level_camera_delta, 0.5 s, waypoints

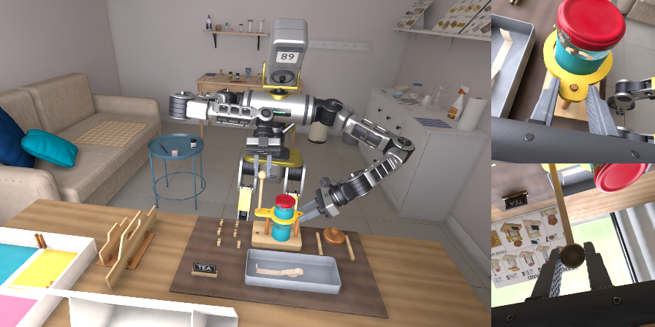R 72 445 754, -3 63 -78, 100 -5 -8, 27. L 216 588 735, -76 64 7, 9 0 100, 33. Base. Camera 720, 2 48 88, 100 -4 0

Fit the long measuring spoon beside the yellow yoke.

R500552500500500500473 L500500500500500500467 B500500500
